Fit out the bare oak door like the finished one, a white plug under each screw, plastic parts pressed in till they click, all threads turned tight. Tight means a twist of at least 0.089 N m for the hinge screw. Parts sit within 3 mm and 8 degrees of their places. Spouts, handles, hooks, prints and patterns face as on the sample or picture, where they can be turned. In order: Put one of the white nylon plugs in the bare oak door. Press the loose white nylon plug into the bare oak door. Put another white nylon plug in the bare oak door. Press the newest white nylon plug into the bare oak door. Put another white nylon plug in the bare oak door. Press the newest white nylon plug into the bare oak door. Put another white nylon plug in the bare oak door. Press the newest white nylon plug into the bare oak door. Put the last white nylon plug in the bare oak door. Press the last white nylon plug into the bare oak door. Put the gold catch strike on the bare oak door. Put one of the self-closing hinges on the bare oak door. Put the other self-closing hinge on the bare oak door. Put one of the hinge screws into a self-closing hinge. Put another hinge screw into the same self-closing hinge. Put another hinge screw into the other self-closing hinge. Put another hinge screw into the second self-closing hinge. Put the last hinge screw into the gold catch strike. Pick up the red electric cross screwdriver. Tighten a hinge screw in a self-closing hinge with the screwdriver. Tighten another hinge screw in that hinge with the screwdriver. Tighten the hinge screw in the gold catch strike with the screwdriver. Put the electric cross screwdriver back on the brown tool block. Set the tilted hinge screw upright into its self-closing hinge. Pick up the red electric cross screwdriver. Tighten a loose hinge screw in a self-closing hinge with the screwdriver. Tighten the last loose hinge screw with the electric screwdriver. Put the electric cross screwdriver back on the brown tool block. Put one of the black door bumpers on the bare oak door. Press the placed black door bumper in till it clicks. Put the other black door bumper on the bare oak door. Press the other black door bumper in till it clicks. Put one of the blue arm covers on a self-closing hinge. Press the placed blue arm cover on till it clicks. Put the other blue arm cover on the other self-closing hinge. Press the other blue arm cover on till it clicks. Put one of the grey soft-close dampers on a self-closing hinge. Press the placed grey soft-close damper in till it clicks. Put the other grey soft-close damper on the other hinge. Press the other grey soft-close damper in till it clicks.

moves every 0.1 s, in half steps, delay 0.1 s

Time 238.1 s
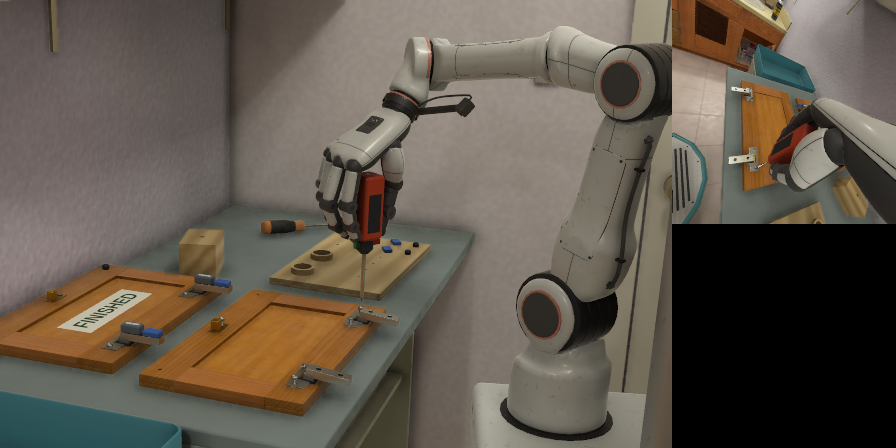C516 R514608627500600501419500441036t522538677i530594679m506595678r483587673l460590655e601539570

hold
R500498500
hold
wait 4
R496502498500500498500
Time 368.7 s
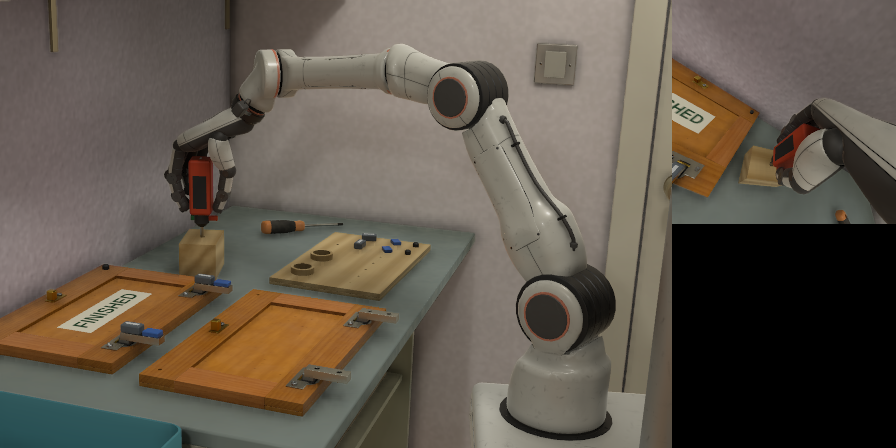C516 R438616693496600498407497536046t509535675i531598678m507606679r482597673l460600655e551551619

Rt507486500i499514499m499511499r500515500l500514500
Rt504492500m499505499l500507500
Rt502497500i500503500m499499499l500503500
hold
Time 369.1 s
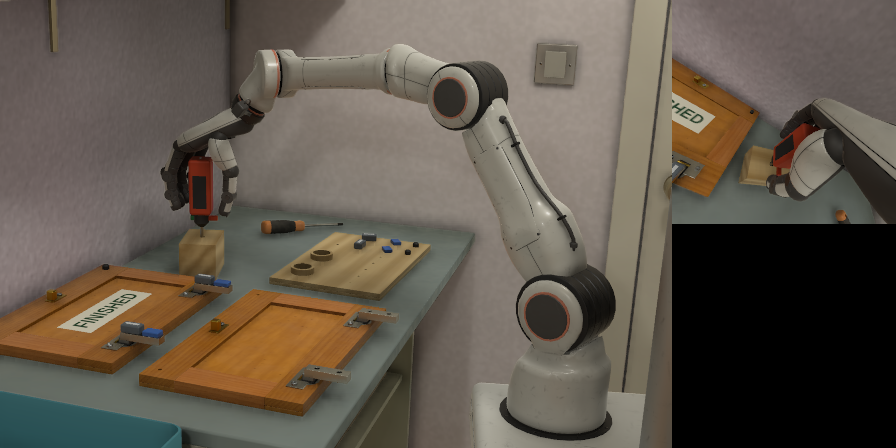C516 R438616693497600498407497536080t520517676i530616678m506620678r482617673l461620655e551552619

Rt501500500m500498500
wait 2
R504498506502490500500
R509498513502480498500
R510498521502478498500
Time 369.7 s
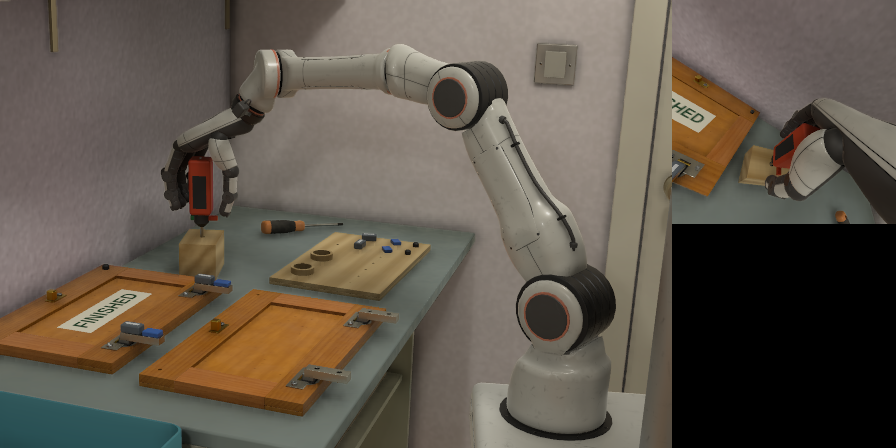C516 R438616693497600499406497533080t521516676i530617678m506617678r482618673l461621655e551552620

R509496529502478498500
R508494542500478498500
R507494556500478498500
R507496564500486498500
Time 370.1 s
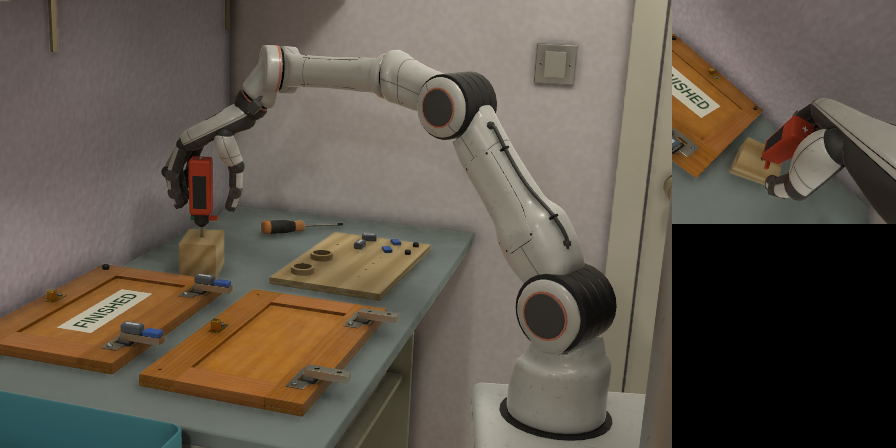C516 R440615700499600500401499517080t521516676i530617678m506617678r482618673l461621655e547558627

R509496559
R507496536
R503496512
hold
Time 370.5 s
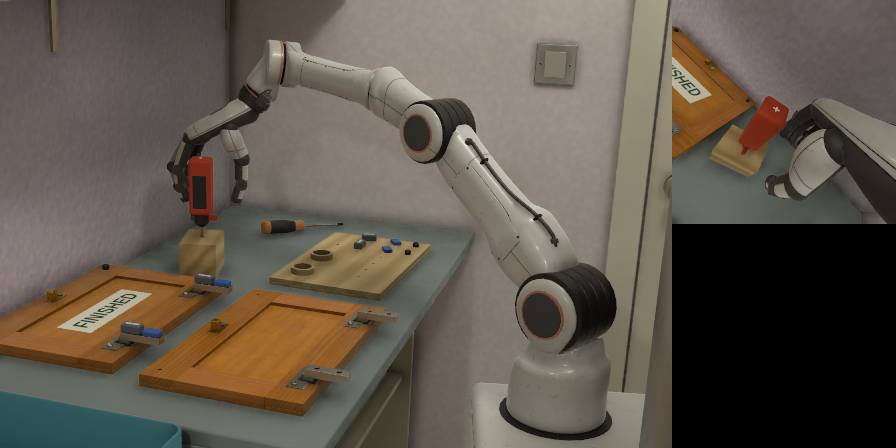C516 R441615712500600499401500510080t521516676i530617678m506617678r482618673l461621655e542569638

hold
R502498498i500501500
Rt500496501i499505501m500493498r500498499
Rt500487502i496515502m500474485r501478493l501492501
